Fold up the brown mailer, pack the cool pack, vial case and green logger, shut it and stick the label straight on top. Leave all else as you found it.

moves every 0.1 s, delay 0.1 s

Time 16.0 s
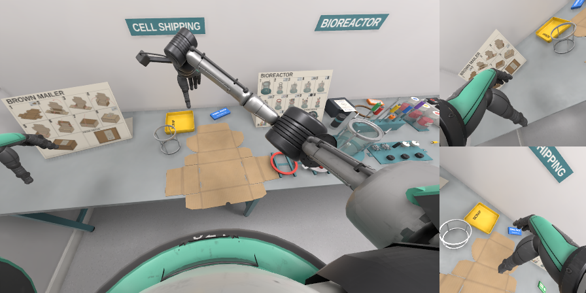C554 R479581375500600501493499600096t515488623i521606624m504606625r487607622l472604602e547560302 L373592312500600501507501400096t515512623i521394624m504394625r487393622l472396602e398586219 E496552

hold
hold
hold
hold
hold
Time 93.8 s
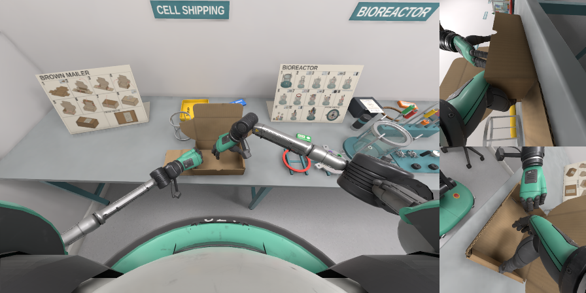C555 R512643336526596512403526500096t514489623i521600626m503599625r488600622l473596606e587578281 L475653342501560580404524484000t508462624i517452624m507455562r490457556l478459551e406592241 E500554

Rt507526504
Rt507527504 L497518497
Rt508528504
Rt508528504 Lt509473489i505523487
R506514499t508529504 Lt503491497i502508496
R506510499t508530503 Lt500501500i500499500m500500501
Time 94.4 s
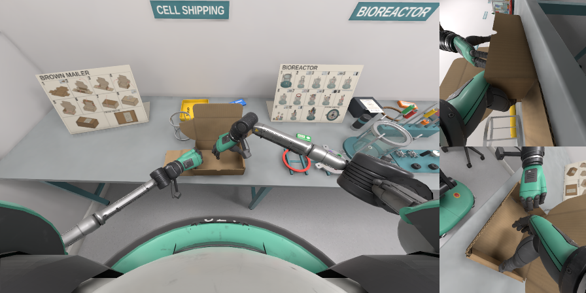C555 R513643336526596512404526500095t514490623i521600626m503599625r488600622l473596606e587578281 L475653342501560580404524484000t508462624i517452624m507455562r490457556l478459551e406592240 E500554

R505507498498498507500t508529503 L497518498t500501500i500499500m500500501
R503505498t508527502 L497517498506502500500t501501500i499498500m500500501
L495511499502506500500t501501500i499498500m500501500
R500508499t507522501 L494505500497511499500t503504500i499492500m500501502r500501501l500501501
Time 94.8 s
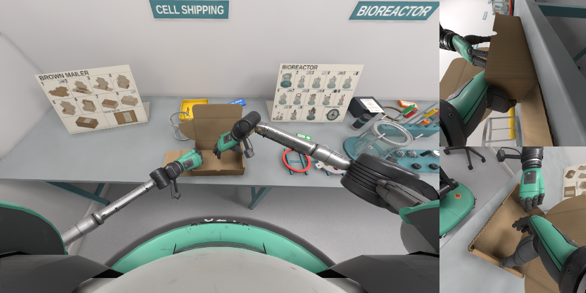C556 R514641336524596512403524498086t515499625i521600626m503599625r488600622l473597606e588578280 L474653340503563578404524485000t506465624i517450624m507455562r490457556l478459551e402588243 E500554

Rt507520501l499503499 L494496500495513498500t506510500i498486501m500501505r500500503l500501504
L493487498495511498500t508515500i498483501m500501504r500502506l500501503
Rt506519501 L493474488495505499500t506510500m500501507r500501503l501502504
Rt505518502 L495465479495499500500t503502500m500500504r500503504l501501504
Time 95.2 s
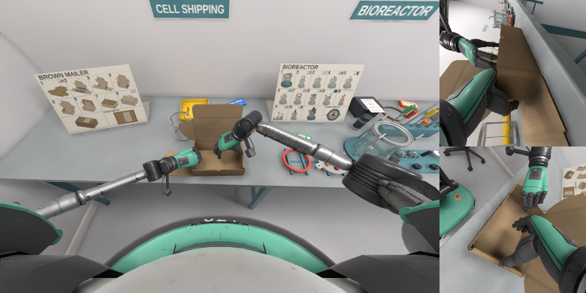C556 R514641335523596512403524498086t517498625i521600626m503599625r488600622l473599605e589578279 L473651338514570570403523496012t512474624i516438625m507456566r490458559l478460554e394577254 E500554

L496462479493493502500i500497500m500499504r500501505l501501504
Rt504517502 L496466484489489504500m500500502l500500503
R500509498t504516501 L495475491488487502500m500500502r500500502
Rt504515501 L494485496488486499500m499500502r500500501l500500501
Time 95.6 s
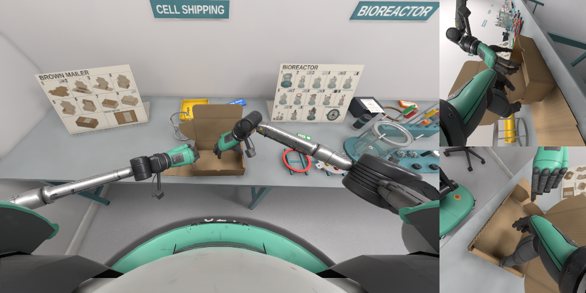C556 R514641335523597512403523498087t516498625i521600626m503599625r488600622l472599605e589578280 L471636330507578562403520486018t515476624i515431625m507456571r490460565l479461559e385565252 E500554

Rt504515501 L494493499489485497500m499500502
Rt504515502 L494496501491484496500
Rt504514502 L494497502491484496500
L494497502491484496500m500500501
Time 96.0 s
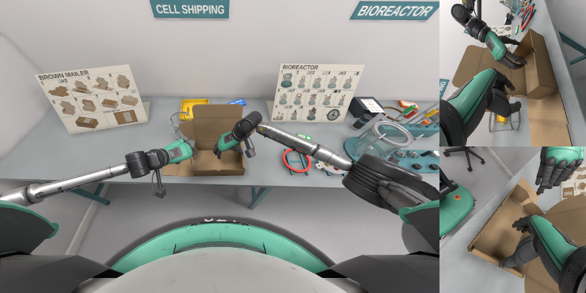C556 R514641335523597512403523498088t516497625i521600626m503599625r488600622l472599605e589578279 L468631328497587549410519462017t515476624i515430625m506457573r490460566l479461560e383563250 E500554

Rt504513502 L494498502491484496500
L494498502491484496500
L494497501490484496500
Rt503512501 L493497501490484496500
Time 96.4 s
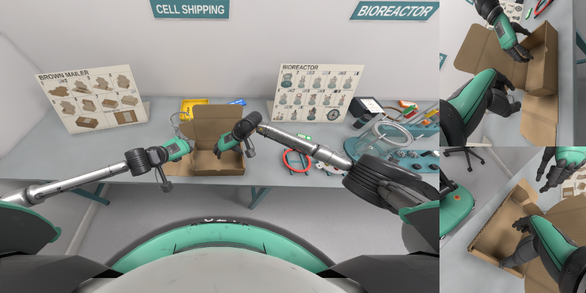C556 R514641335523597512403523498088t516496625i521600626m503599625r488600622l472599605e589578279 L465630327493593536423518439017t515476624i515430625m506457574r490460566l479461560e384564249 E500554

L493498502491484496500
Rt503511501 L494498502491484497500
L494497502491484497500
L493497502491484496500
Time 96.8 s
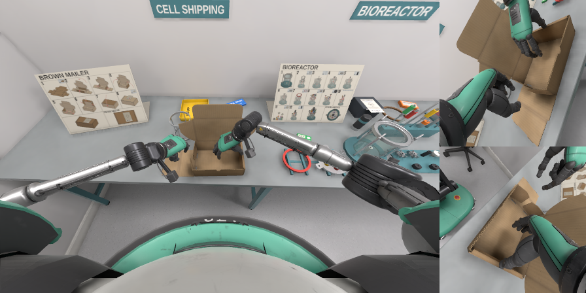C556 R514641335523597512403523498089t515496624i521600626m503599625r488600622l472599605e589578279 L462629327492598520441511420017t515476624i515430625m506457574r490460566l479461560e385566250 E500554

L493498502490484496500e501500505
L493498502490484496500
Rt503511502 L493498502491484496500
L493498502492485497500
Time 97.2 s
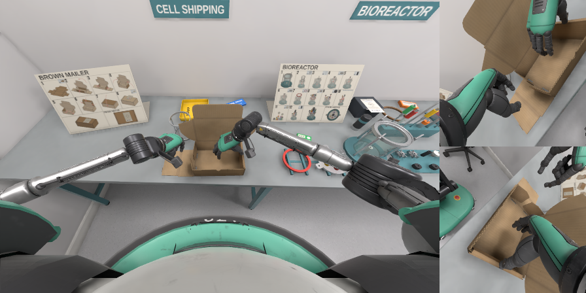C556 R514641335523597512403523498090t515495624i521600626m503599625r488600622l472599605e589578279 L459628327495600504462502407017t515476624i515430625m506457574r490460566l479461560e385566252 E500554

L496499501494490498500
hold
hold
hold
